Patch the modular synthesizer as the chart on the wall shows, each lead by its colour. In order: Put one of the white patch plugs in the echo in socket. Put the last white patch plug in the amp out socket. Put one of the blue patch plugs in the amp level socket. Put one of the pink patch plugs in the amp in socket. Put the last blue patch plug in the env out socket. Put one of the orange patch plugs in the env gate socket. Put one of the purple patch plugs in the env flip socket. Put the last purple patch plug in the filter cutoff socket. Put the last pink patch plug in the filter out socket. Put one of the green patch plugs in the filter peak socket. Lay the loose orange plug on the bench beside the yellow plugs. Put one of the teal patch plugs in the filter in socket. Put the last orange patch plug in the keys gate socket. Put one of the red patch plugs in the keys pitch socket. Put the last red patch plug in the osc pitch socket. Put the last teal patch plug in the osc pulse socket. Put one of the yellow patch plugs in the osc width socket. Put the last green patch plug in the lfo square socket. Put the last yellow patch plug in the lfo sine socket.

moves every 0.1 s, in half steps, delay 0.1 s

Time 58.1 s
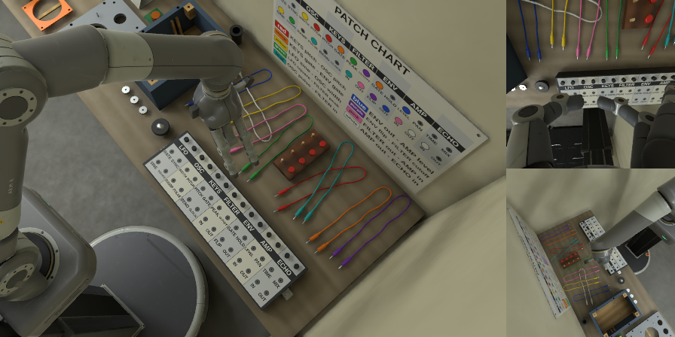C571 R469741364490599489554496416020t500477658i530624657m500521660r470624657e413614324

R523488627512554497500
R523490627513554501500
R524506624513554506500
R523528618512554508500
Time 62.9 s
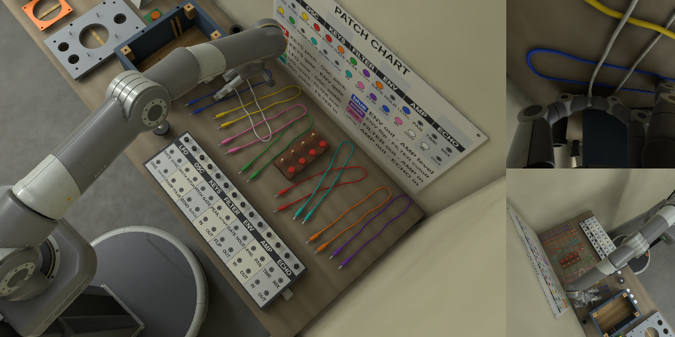C571 R480789434469592525424492436003t500484658i530613667m500510660r470607670e435686354

R500470500t500506497i500492505m500491495r500493504
R500474500i500492505r500496502
R500484500i500494503
Ri500497501r500499500
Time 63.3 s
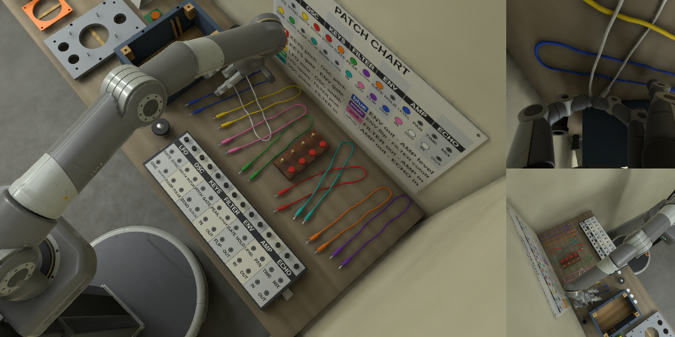C571 R480783434470592525424492436003t500484658i530604672m500510661r470600675e435681354

hold
Ri500497501r500498501
R497494499t500507496m500489494r500497501
R490466487t500509495i500496501m500486492
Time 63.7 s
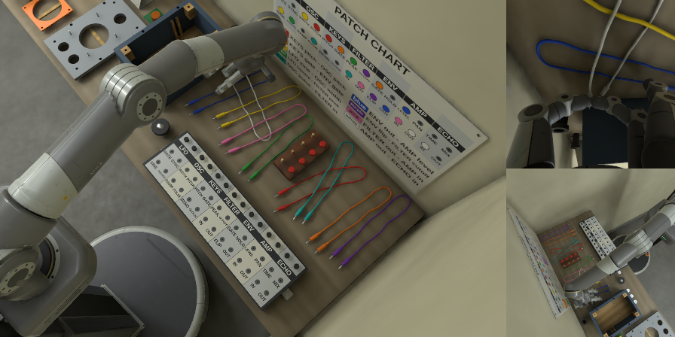C571 R480782434469592525424492436003t500484658i530599675m500510661r470598675e435681354

R483436474502500499500m500486491
R480426471510494492500t500511494m500484490
R480436471515490483500t500513492m500481488
R483442473518488480500i500500501r500499500
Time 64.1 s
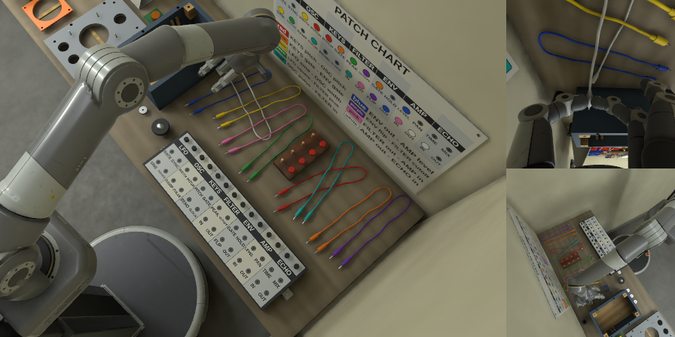C571 R476769429473592530425499434003t500484659i530594676m500510661r470595676e431662352

R481442473519484473500t500510494i500499501m500485491r500498501
R481438473521482466500r500499500
R479432474520482460500t500511493i500499500m500482489
R481428473518482454500t500513492m500479487r500501500
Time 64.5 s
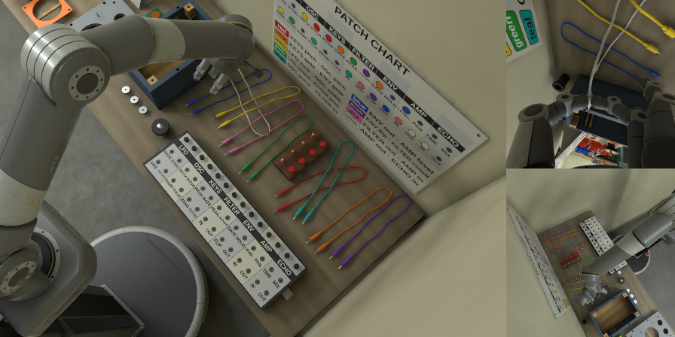C571 R473756424490590543437527427003t500484659i530594677m500510661r470593677e423637343

R482426477515480451500t500512493m500482489r500501500
R486424480512480448500t500513492m500480487e461422429
R488422486506482446500t500515490m500477484e461434434
R492422490504484445500t500517489i500501500m500475482e453448448
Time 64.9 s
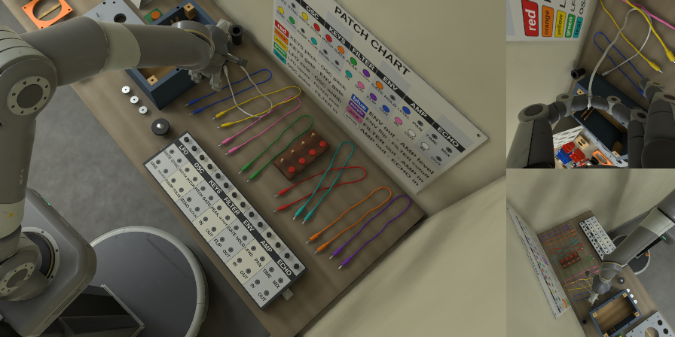C571 R470741420514584552461553425003t500484659i530594676m500510661r470594676e413616328

R491424495499486444500t500519487m500472479
R492426497495488444500m500471478
R496426500492488443500
R496428500489490444500e431480495
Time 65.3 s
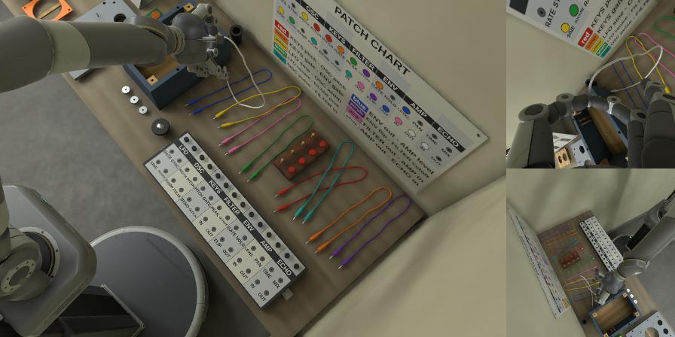C571 R468721418544570556500562422003t500484659i530595676m500510661r470594676e401606318

R495428498485492446500
R497428497482496445500
R496426501480498445500
R496428501477500447500
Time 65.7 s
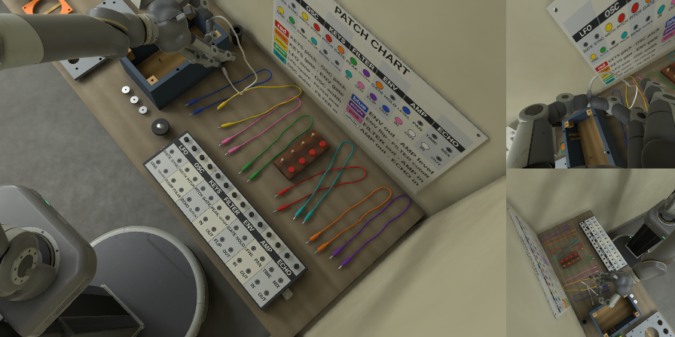C571 R467704417567553552529546416003t500484659i530595676m500510661r470594676e387602316

R496428501473502448500
R496426501471504449500
R497432503473506453500
R500444504476508462500
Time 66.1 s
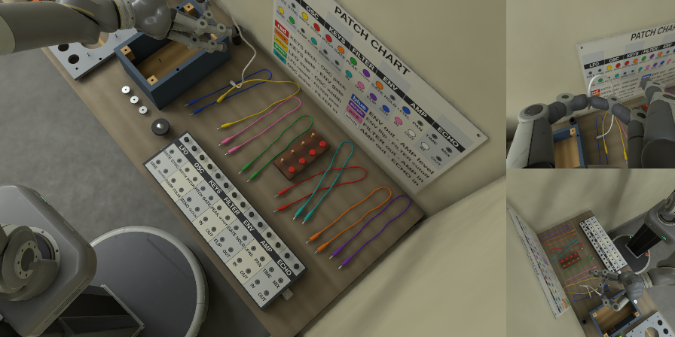C571 R467688416584533542540513409003t500484659i530595676m500510661r470594676e381602317

R500462504483508474500
R499484503493504488500
R501496502
hold
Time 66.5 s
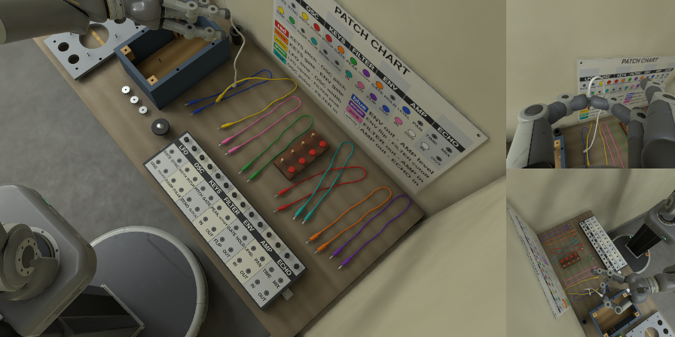C571 R466681417590524535537497407003t500484659i530595676m500510661r470594676e378603319

hold
hold
hold
hold
R501482502
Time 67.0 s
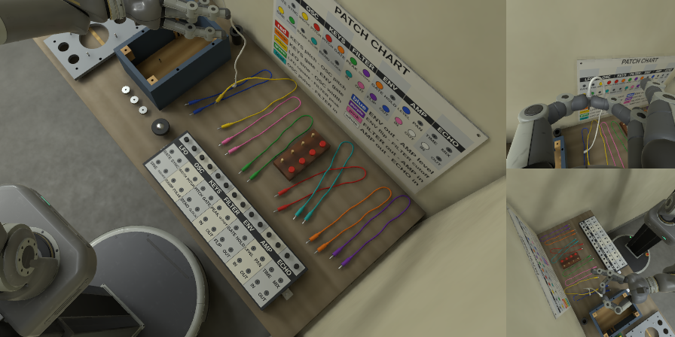C571 R467681417590524535537498407003t500484659i530595676m500510661r470594676e378603320

R500458504499502498500
R499422518499516498500
R498400533502530499500
R496420534500538500500
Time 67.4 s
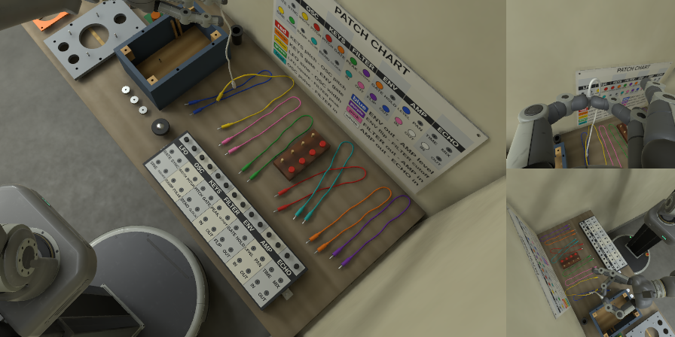C571 R467668419593523528529498404003t500484659i530595676m500510661r470594676e377602318

R498450527500544500500
R500462522499546498500
R501466519499546498500
R509478505499542498500
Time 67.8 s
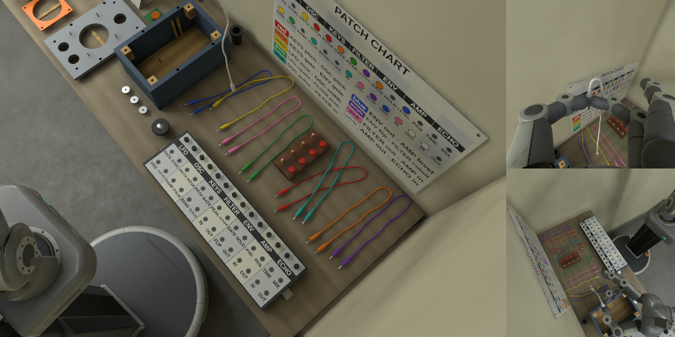C571 R466656424597523496497497400003t500484659i530595676m500510661r470594676e376610333

R521492487499536498500
R538498470501526497500
R549498457501516497500
R564498440499512498500
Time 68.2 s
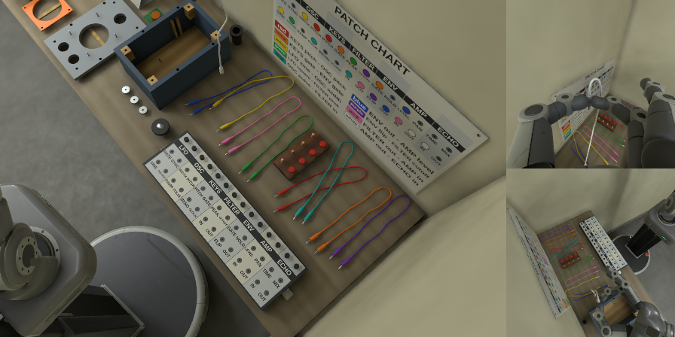C571 R471655421594523474474497403003t500484659i530595676m500510661r470594676e378621346

R579498428500514500500t500518487i500499500m500474481
R595498415500514500500t500515490i500496501m500478486r500496501
R608500403500514500500t500512492i500494502m500483490r500494502
R615500394500514500500t500510493i500498501m500486492r500497501
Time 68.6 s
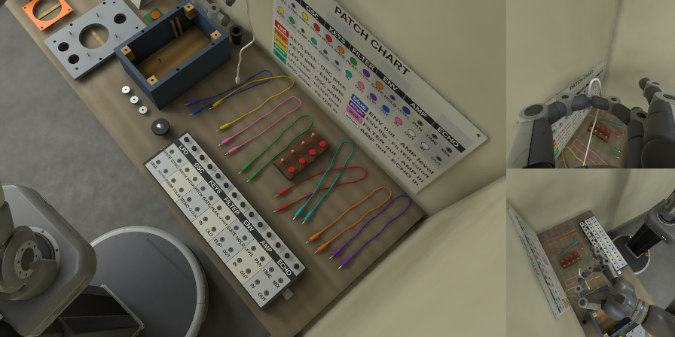C571 R491655403590522463463497407003t500484659i530592677m500510661r470592677e384618342

R618498391500514500500t500512492i500501500m500483489r500502500
R617500389500514500500t500514491i500503499m500480487r500503499
R617500389500514500500t500515490i500503499m500477485r500503499
R616500391500514500500t500517488m500475482
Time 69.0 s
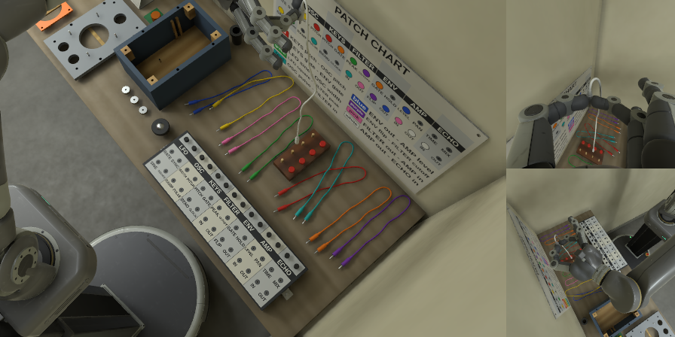C571 R517654378585522453452497412003t500484659i530592677m500510661r470592677e395616337

R612502397500514500500t500519487m500472480
R602506410500514500500t500519486m500471478
R587518422500514500500
R572548437500514500500
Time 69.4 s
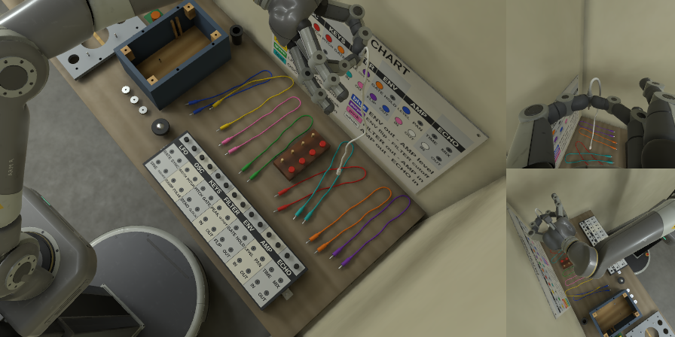C571 R541656356579522443442497418003t500484659i530594677m500510661r470594677e408620335

R555580448500512500500
R527614448500512500500
R495636439500514500500t500518488m500474481
R455644421499514498500t500519486m500471478
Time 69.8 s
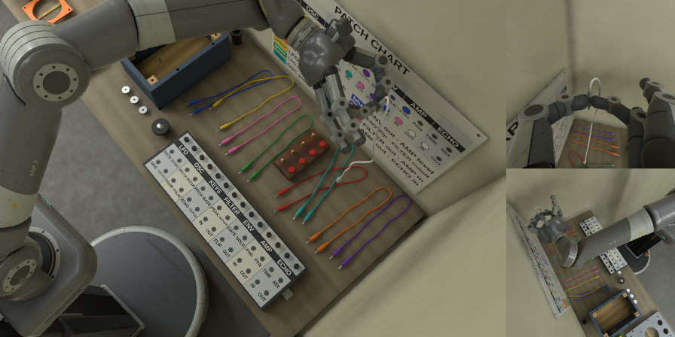C571 R550676342573523435434497425003t500484659i530594677m500510661r470594677e419629339

R425644403500514500500
R407638391501512502500
R402634384501510502500
R398638379500508500500
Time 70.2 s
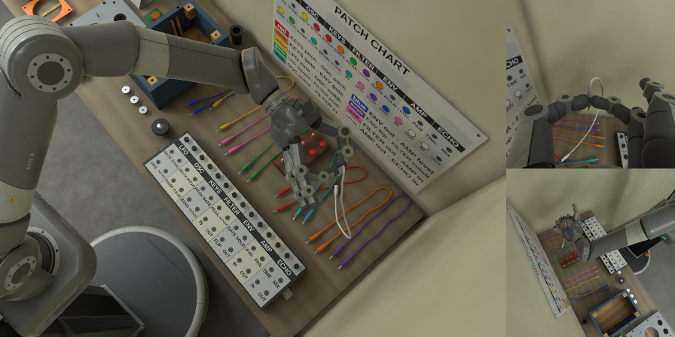C571 R533708320567522429427498431003t500484659i530594677m500510661r470594677e416631343

R392640375
R388626370501504502500
R389604372e496542534
R401584387e502546532
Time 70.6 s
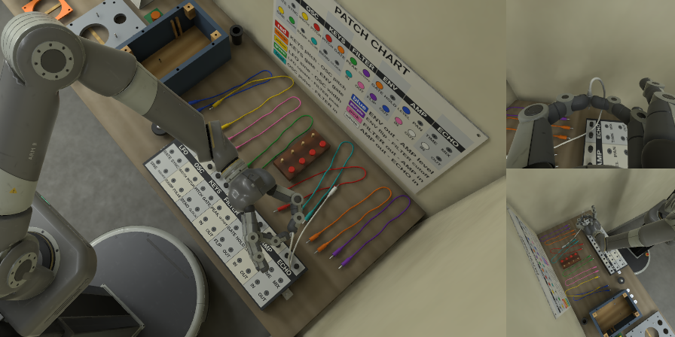C571 R509737292565522427426498433003t500484659i530594677m500510661r470594677e412638351

R421570409e506554530
R448568439e510562530
R471568466e517568526
R488570487e521566520
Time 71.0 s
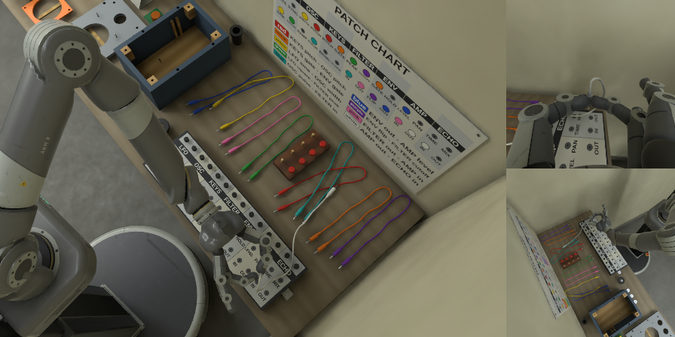C571 R494753274565522427425498433003t500484659i530594677m500510661r470594677e413651359

R499566498e520562513
R500550500e516546507
R500530500t500518487m500472480
R500514500t500517488m500475482
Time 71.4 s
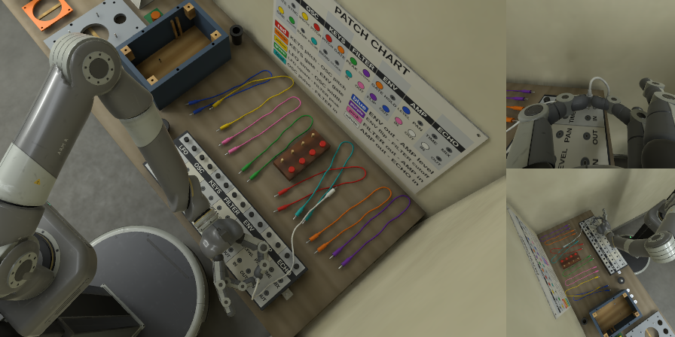C571 R493766273564522427425497434003t500484659i530594677m500510661r470594677e416665362

Rt500514491i500497501m500480487r500497501
Rt500510493i500496501m500485491r500496501
Ri500499501r500499500
R500500500i500501500
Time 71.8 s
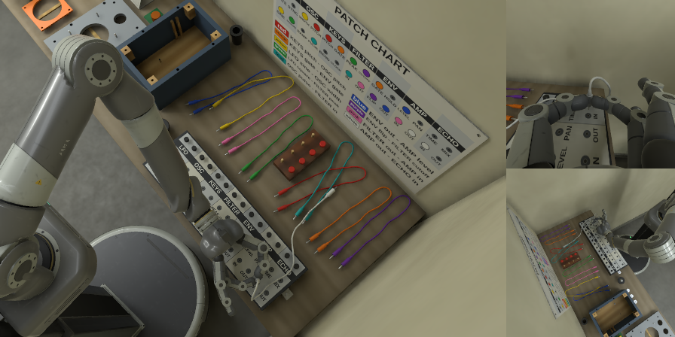C571 R493767273564522427425498434003t500484659i530591678m500510661r470591678e417667362

R499508503503500501500i500502499r500503499
R497518503504500500500
R498520501504500500500
R500518500
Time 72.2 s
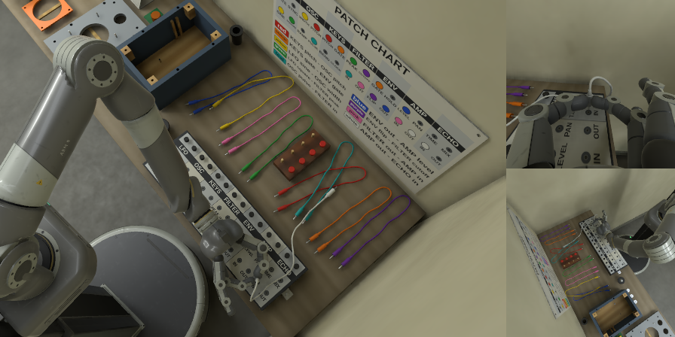C571 R493770273564524427425499434003t500484659i530593677m500510661r470593677e417667363

R502514499i500502500r500501500
R503512497
R501508497
R500506500
